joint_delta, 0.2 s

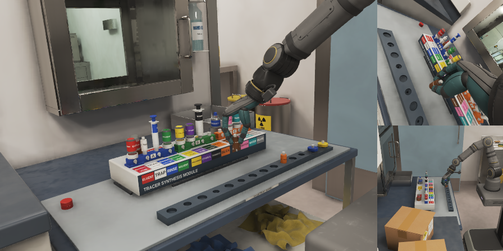R joints 64 20 59 120 12 18 -47, 484 -1 902, 0 0 -100, 90 43 0, 6, tips 13 30 104, 21 50 105, 4 48 104. Torso joints 501. Base. Camera -69 567 1145, 77 -59 -25, -62 -78 -7

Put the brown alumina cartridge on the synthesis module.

R365528360367419548638494t503521491i497487495m500491495 B500500500
